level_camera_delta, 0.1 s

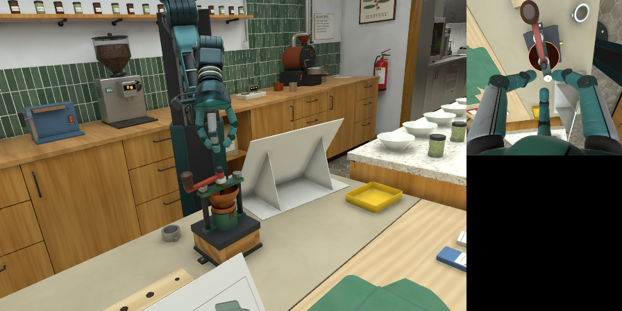R -59 221 760, 2 100 0, 5 0 100, 32, tips 0 -24 152, 21 12 152, -21 12 152. Base. Camera 1334, -3 32 95, 100 8 0

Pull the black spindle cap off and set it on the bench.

R503501510499493502501t500500500i500500500m500500500 B500500500
